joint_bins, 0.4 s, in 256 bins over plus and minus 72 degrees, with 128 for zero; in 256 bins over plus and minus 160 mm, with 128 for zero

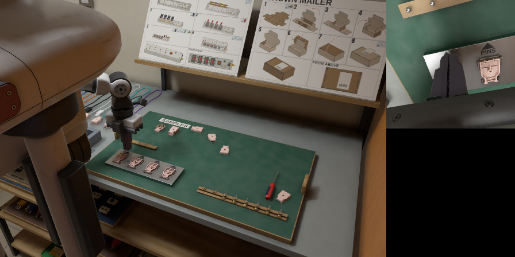R joints -81 99 100 128 88 77 133, 596 112 860, -1 -1 -100, 0 -100 1, 0. Torso joints 633. Base. Camera -130 -481 1505, 76 37 -54, 43 -90 0

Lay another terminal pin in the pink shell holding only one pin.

128 127 130 129 131 127 126 1 128 128 128 128
